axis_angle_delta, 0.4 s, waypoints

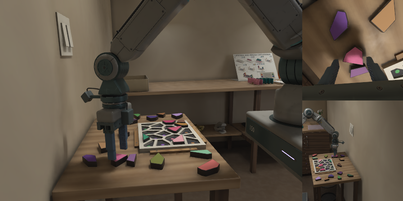R 591 69 39, -1 0 -100, -32 -95 0, 58. Base. Camera 494 641 288, 1 -98 -20, -100 0 -3

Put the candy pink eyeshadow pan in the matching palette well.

position: 0.0 0.1 -1.5; rotation: 0.35 -0.63 -0.69 0.1
base: 0.0 0.0 0.0
